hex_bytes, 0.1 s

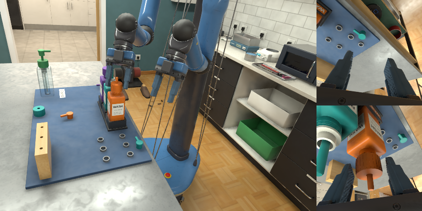R -111 344 723, -6 86 -50, 99 0 -12, 56. L 53 337 656, -21 91 -36, 86 0 -51, 56. Base. Camera 532, 6 50 87, 99 -12 0

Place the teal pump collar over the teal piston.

7A77FF76B7DE807814670800800800800800800687800800800
